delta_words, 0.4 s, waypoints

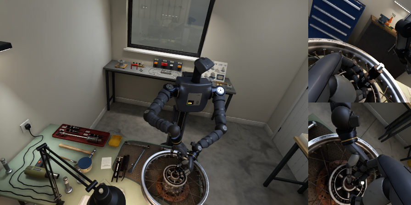R 233 867 744, -26 96 2, 96 26 -7, 37, tips 15 21 124, 24 73 125, 6 73 125, -10 40 66, -21 39 59. L 263 987 712, -88 40 -25, -29 -3 96, 17, tips 15 -31 123, 24 -64 125, 5 -63 124, -10 -42 56, -22 -41 51. Base. Camera 1157, 6 54 84, 99 -11 0

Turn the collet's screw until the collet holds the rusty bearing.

R right 16 down 10 near 27 ccw 38t500500500i500500500m500500500r500500500l500500500 L right 1 down 2 tipaway 0 close 15t503469486i498515494m500515493r500500500l501501500 B500500500
